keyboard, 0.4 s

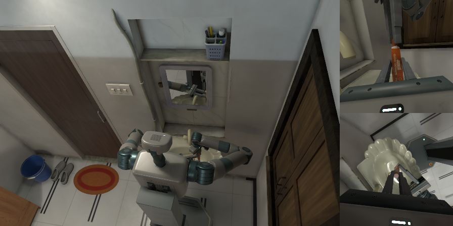R -31 1824 900, 0 100 1, -72 0 -69, 17. L -37 1900 900, 99 1 13, 13 -6 -99, 35. Base. Camera 2827, -11 80 58, 99 14 0

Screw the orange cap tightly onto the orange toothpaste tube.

R> a1 e48 x5 L> x4
